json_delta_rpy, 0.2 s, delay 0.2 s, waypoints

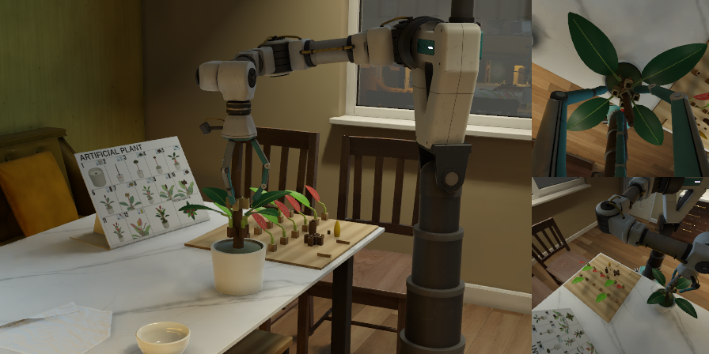R 484 -78 239, -1 2 -100, -58 -81 -1, 59, tips 0 -35 200, 31 18 200, -31 18 200. Base. Camera 656 1736 698, -13 -97 -22, -99 13 1

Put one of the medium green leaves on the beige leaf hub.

{"arm": {"position": {"x": 0.2, "y": 0.0, "z": 37.9}, "rotation": {"roll": -0.1, "pitch": 0.3, "yaw": 0.0}, "thumb": {"thumb_x": 0.0, "thumb_y": -0.1, "thumb_z": 0.0}, "index": {"index_x": -0.7, "index_y": -0.2, "index_z": -0.1}, "middle": {"middle_x": -0.6, "middle_y": 0.1, "middle_z": 0.0}}, "base": {"forward": 0.0, "left": 0.5, "turn_left": 0.0}}
